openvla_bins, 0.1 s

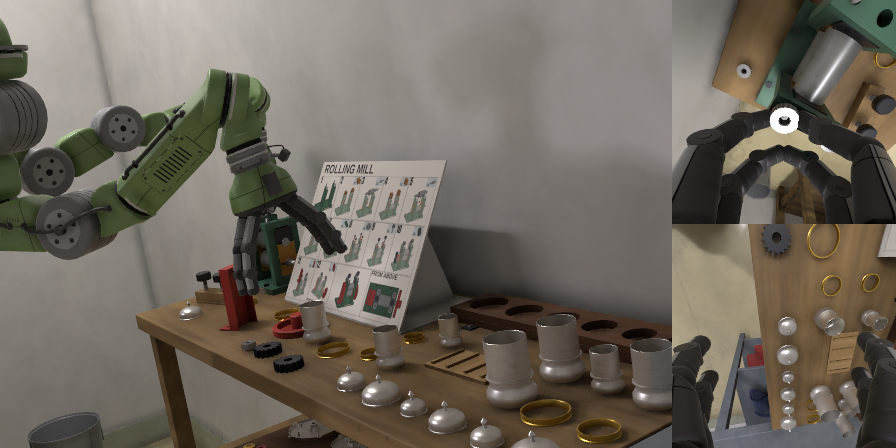R -63 59 1230, 37 93 10, 81 -37 46, 126, tips 18 -74 147, 18 74 147, -18 74 147, -18 -74 147. L -172 -37 1981, 8 97 22, -52 23 -82, 16, tips 18 16 145, 18 -16 146, -18 -4 145, -18 4 145. Base. Camera 430, -17 -97 -16

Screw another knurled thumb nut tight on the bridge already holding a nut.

128 128 128 128 128 128 255 128 128 128 128 128 128 128 128 128 128 128 128 129 127 129 133 157 133 2 128 128 128 128 128 128 128 128 128 128 128 128 128 128 128
